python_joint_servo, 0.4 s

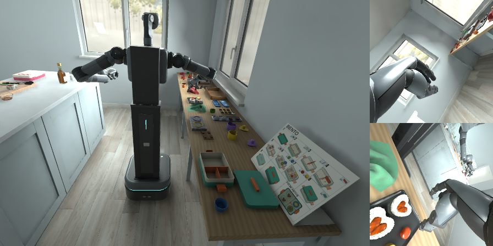R joints 3 73 -15 77 -64 84 45, 448 -405 134, 30 13 -95, -40 92 0, 53, tips 17 -1 124, 28 93 125, 6 44 75, -13 40 66. L joints -36 58 4 119 -8 4 42, 488 381 205, 67 -1 -74, -67 43 -61, 13, tips 17 -32 124, 25 -62 124, 6 -62 124, -13 -40 66. Torso joints 707. Base. Camera -1352 -156 669, 88 -10 -46, -7 -99 8
right.servo_j([0.058, 1.271, -0.268, 1.349, -1.110, 1.458, 0.786])
right.gripper.move(0.053)
right.move_thumb(0.017, -0.001, 0.124)
right.move_index(0.028, 0.093, 0.125)
right.move_middle(0.006, 0.044, 0.075)
right.move_ring(-0.013, 0.040, 0.066)
left.servo_j([-0.635, 1.004, 0.069, 2.078, -0.143, 0.071, 0.738])
left.gripper.move(0.013)
left.move_thumb(0.017, -0.032, 0.124)
left.move_index(0.025, -0.062, 0.124)
left.move_middle(0.006, -0.062, 0.124)
left.move_ring(-0.013, -0.040, 0.066)
torso.move(0.707)
base.move(0.000, 0.000, 0.000)

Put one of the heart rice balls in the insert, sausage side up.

right.servo_j([0.327, 1.199, -0.515, 1.149, -1.295, 1.739, 0.477])
right.gripper.move(0.054)
right.move_thumb(0.017, -0.002, 0.123)
right.move_index(0.028, 0.094, 0.125)
right.move_ring(-0.013, 0.040, 0.067)
left.servo_j([-0.636, 1.004, 0.070, 2.078, -0.143, 0.072, 0.738])
left.move_thumb(0.016, -0.032, 0.124)
left.move_ring(-0.013, -0.041, 0.066)
